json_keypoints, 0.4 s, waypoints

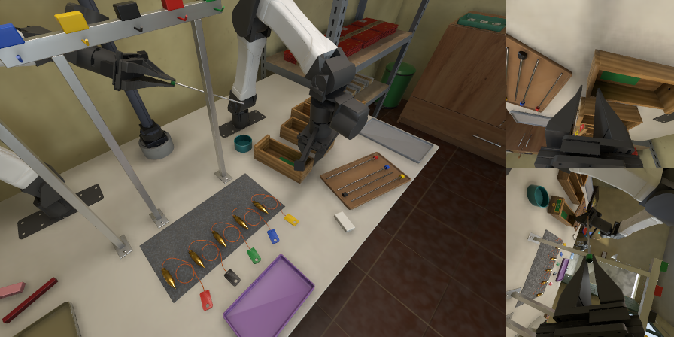R 94 75 1032, 72 62 -30, -2 46 89, 10. L 392 303 837, -7 25 -97, -97 -23 1, 26. Camera 650 -97 1301, -54 41 -74, 62 78 -2
{"right": {"points": [7.8, 0.5, 1068.4, 94.8, 68.1, 1018.5, 94.1, 82.1, 1045.6]}, "left": {"points": [399.6, 272.9, 952.5, 369.6, 297.5, 836.7, 414.0, 308.1, 836.5]}}

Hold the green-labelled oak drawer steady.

{"right": {"points": [7.8, 0.5, 1068.3, 94.8, 69.2, 1020.5, 94.2, 81.0, 1043.6]}, "left": {"points": [400.0, 272.8, 933.4, 371.4, 297.6, 817.5, 413.7, 307.8, 817.4]}}
